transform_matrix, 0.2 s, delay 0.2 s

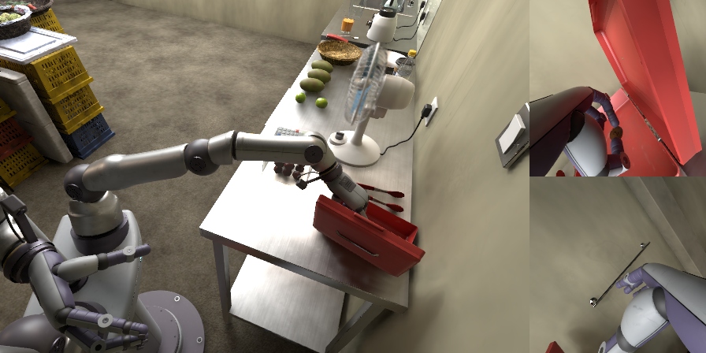R 276 -221 299, 97 7 -23, 8 -100 1, 106, tips 16 -12 136, 28 115 137, 6 116 138, -18 116 134. L 761 7 60, 23 -13 -96, -62 74 -25, 0, tips 17 -34 113, 25 -67 114, 6 -32 82, -11 -28 73. Camera 406 -412 729, 15 67 -73, 99 -15 6
right matrix: 0.228 0.076 0.971 0.276 0.023 -0.997 0.073 -0.221 0.973 0.006 -0.230 0.299; gripper: 0.106; thumb: 0.016 -0.012 0.136; index: 0.028 0.115 0.137; middle: 0.006 0.116 0.138; ring: -0.018 0.116 0.134
left matrix: -0.747 -0.625 0.226 0.761 -0.659 0.740 -0.133 0.007 -0.084 -0.249 -0.965 0.060; gripper: 0.000; thumb: 0.017 -0.034 0.113; index: 0.025 -0.067 0.114; middle: 0.006 -0.032 0.082; ring: -0.011 -0.028 0.073

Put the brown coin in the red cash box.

right matrix: 0.229 0.076 0.971 0.276 0.023 -0.997 0.073 -0.221 0.973 0.006 -0.230 0.299
left matrix: -0.729 -0.655 0.202 0.765 -0.681 0.724 -0.110 0.000 -0.074 -0.218 -0.973 0.018; thumb: 0.017 -0.035 0.113; index: 0.025 -0.063 0.111; middle: 0.005 -0.032 0.082
